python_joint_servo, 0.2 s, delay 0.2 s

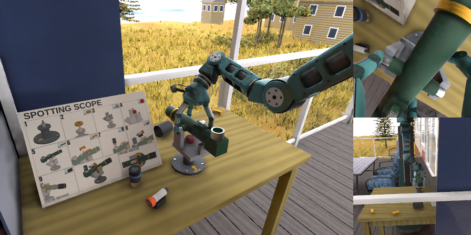R joints -2 36 67 50 -99 101, 566 121 176, -3 16 -99, 1 -99 -16, 112, tips 0 -62 156, 57 33 152, -56 33 152. Torso joints 792. Base. Camera -20 572 589, 74 -49 -46, -54 -84 4
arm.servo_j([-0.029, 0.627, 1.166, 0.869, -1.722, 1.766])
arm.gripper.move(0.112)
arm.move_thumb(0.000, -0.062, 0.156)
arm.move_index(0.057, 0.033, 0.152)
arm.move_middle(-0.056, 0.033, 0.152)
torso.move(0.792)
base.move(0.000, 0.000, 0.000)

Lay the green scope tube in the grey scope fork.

arm.servo_j([-0.029, 0.626, 1.150, 0.867, -1.713, 1.755])
arm.gripper.move(0.097)
arm.move_thumb(0.000, -0.026, 0.153)
arm.move_index(0.037, 0.022, 0.152)
arm.move_middle(-0.037, 0.022, 0.151)
